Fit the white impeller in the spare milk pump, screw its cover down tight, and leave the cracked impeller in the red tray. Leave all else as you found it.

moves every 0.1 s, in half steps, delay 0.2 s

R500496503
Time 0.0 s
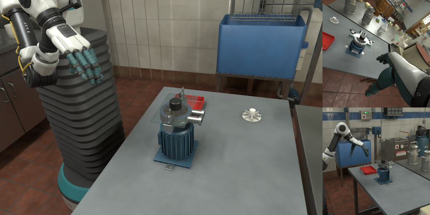C532 R441563406500600500581500441096t515488623i521606624m504606625r487607622l472604602e386578450

hold
Ri501500500r500489501l500498501
Ri502500500m501500500r500458494l502476507
Rm502500500r502436467l506446496
Rm502500500r503448447l507438468
Ri501500500r502476454l504461454
Rr501496475l501488464
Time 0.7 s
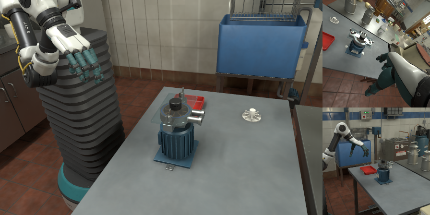C532 R441563406500600500581500441096t515488623i523605624m505606625r488552604l476565606e386578450

Rr500500493l500500483
Rt500501500i500499500m500499500r500500496l501500495
Rt500512501i500485501m500488500l501500496
Ri500485501l501500498
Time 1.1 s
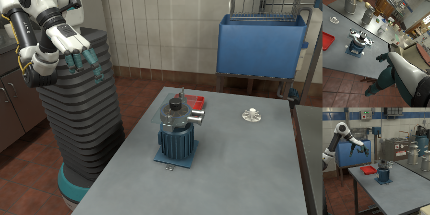C532 R441563406500600500581500441096t515488623i524605624m506606625r490540568l478539563e386578450

R500494503t500514501i500487500m500488500
Rt500512500i500489500m500488500
Rt500513500i500488500m500488500
Rt500513500i500488500m500488500
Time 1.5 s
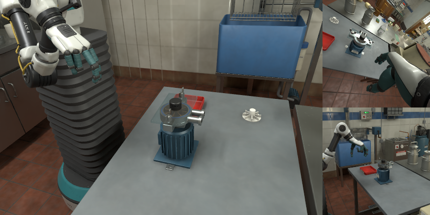C532 R441563406500600500581500441075t515502624i524589625m506593625r490540566l479539560e386578449

Rt500512500i500488500m500488500
Rt500510500i500489500m500488500
R500496506t500509500i500495500m500489500
R501494507t500503500i500496500m500495500
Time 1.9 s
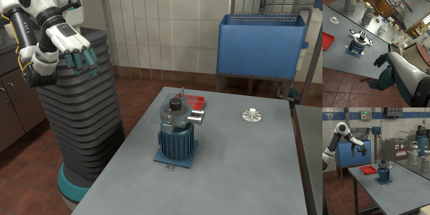C532 R441563406500600500581500441048t515515624i524576625m506580625r490540566l479539560e386578449

R500494506t500503500m500496500
Rt500501500
Rt501511498i500494499m500494498r500500499l500500499
Rt500504499i500498499m500498499r500500501l500500499
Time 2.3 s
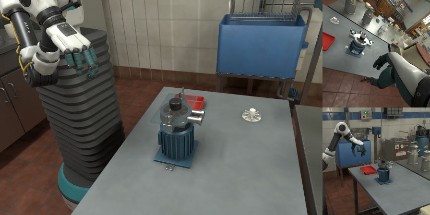C532 R441562406500600500581500441032t515522624i524569625m506570625r490540566l479539560e386578450

R501496504t500501500i500501500m500501500r500500501l500500501
Rr500500501l500500501 B502497508
B505493524
B508487541
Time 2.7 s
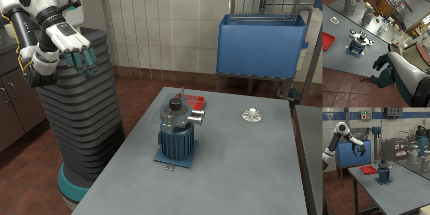C532 R441563406500600500581500441024t515528624i524566625m506567624r490540566l479539559e386578450

Rt500499500 B511483554
B513481561
B514481564
B513482560
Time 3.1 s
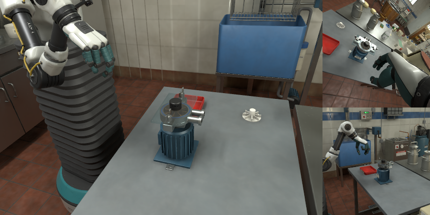C532 R454562408500600500587500450028t515526624i524568625m506569625r490540566l478539560e395578444

B510485550
B507489535
B503495518
hold
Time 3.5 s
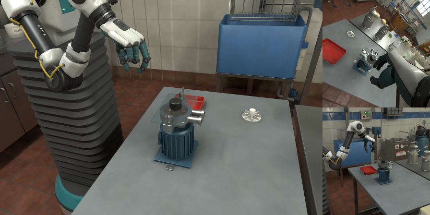C532 R477563412500600501594500466028t515525624i524569625m506569625r490540566l478539560e412578439

hold
hold
hold
hold
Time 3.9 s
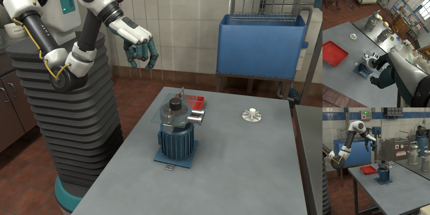C532 R480562414500600500595500469028t515525624i524569625m506569625r490540566l478539560e415578438

hold
hold
hold
R497498504
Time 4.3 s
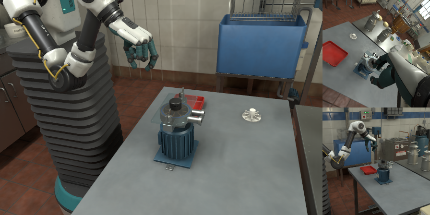C532 R480563413500600500595500469028t515525624i524569625m506569625r490540566l478539560e414578438

R499512503e497514493
R501528502e499532494
R499540503e501542493
R499530503e501536488
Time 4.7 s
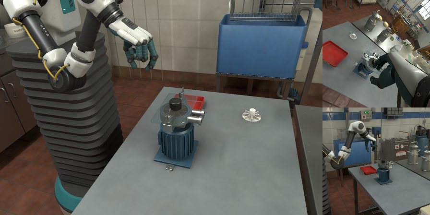C532 R480564414500600500595500469028t515525624i524569625m506569625r490540566l478539560e414579438

R499514503e499522489
hold
hold
hold
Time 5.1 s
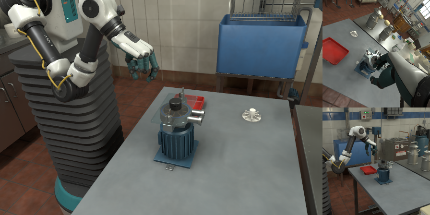C532 R480571413500600501595500469028t515525624i524569625m506569625r490540566l478539560e415587437

hold
hold
hold
R497498499500502500500
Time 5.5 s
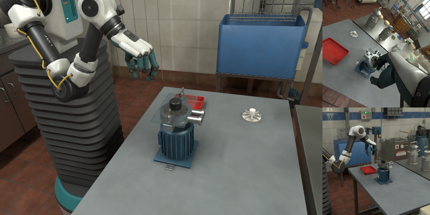C532 R480571413500600500595500469028t515525624i524569625m506569625r490540566l478539560e415587437

R494500492500506500500
R491502482499512498500
R488506475499518498500
R485508467497522499500
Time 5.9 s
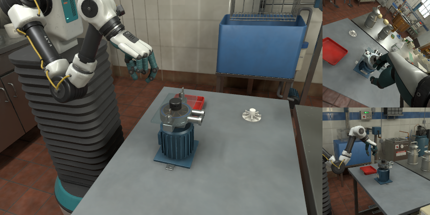C532 R479571412500600501594500466028t515525624i524569625m506569625r490540566l478539560e414587436

R483508459496524497500
R478510453496528495500
R474508446495532494500
R472506440493534494500
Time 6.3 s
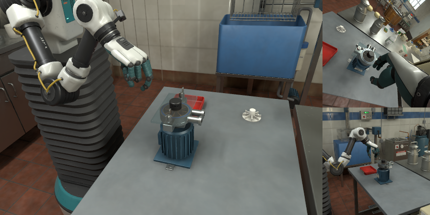C532 R476574403502600499587498451028t515525624i524569625m506569625r490540566l478539560e407587431

R469502435492536493500
R466498432489536490500
R464492429485536487500
R464486429484534485500
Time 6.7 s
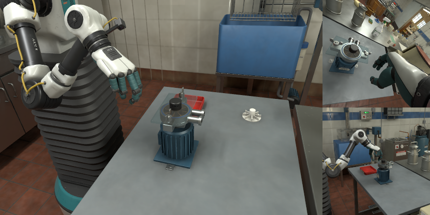C532 R470575389506600493571491430028t515525624i524569625m506569625r490540566l478539560e396586423

R464478429481532483500
R466472432478530482500
R472466436477526480500
R476460440476520478500
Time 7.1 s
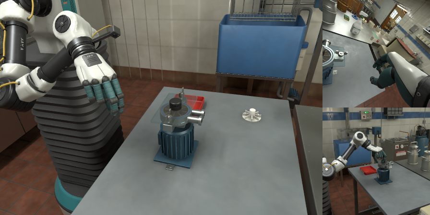C532 R462572372514596478549474417028t515525624i524569625m506569625r490540566l478539560e380580413

R481454445475516479500
R489450454475512479500
R499446461475506479500
R509446472474500482500
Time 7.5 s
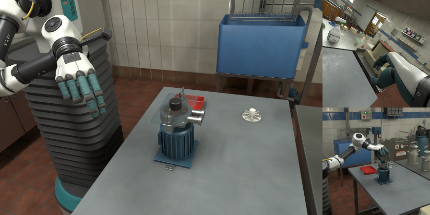C532 R458564358524588458531452418028t515525624i524569625m506569625r490540566l478539560e365566404

R517450481474494483500e471406472
R526454490477488484500e477388469
R536458501479484488500e489390477
R541466507481480489500e507412481
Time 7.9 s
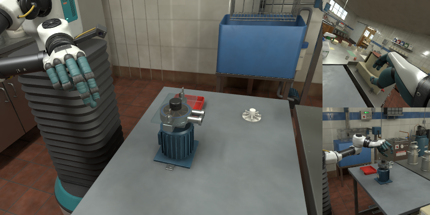C532 R461551351538572442525432431028t515525624i524569625m506569625r490540566l478539560e356542396

R547476515485476492500e516420488
R553482524488474497500e524422491
R555494532489474501500e532426494
R555504536493472503500e539436497
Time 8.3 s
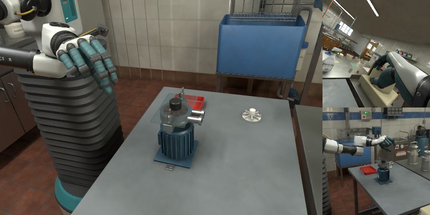C532 R470546353550563441530423443028t515525624i524569625m506569625r490540566l478539560e358527393

R552512540495470504500
R550520545499470507500
R546528547500474509500
R542530547501476511500
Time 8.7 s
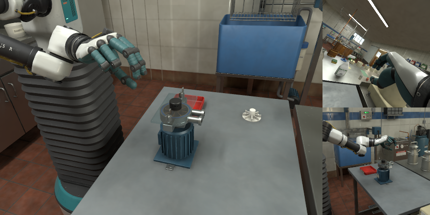C532 R482548361560562450543422455028t515525624i524569625m506569625r490540566l478539560e366511392

R537534546503476512500
R532534545504478514500
R526534541504482514500
R521532539505484511500
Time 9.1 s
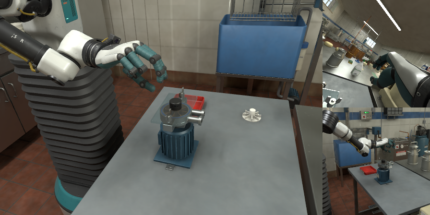C532 R491556371563568462557427463028t515525624i524569625m506569625r490540566l478539560e378501394

R516530534504486509500
R511524528504488509500
R508518523503492507500
R504512518503494505500
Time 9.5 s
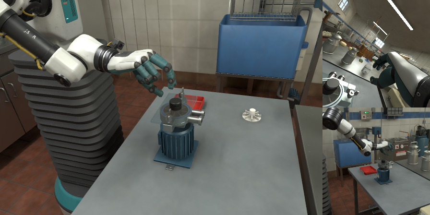C532 R496564378561574472567433468028t515525624i524569625m506569625r490540566l478539560e387497395

R502506513
hold
hold
hold
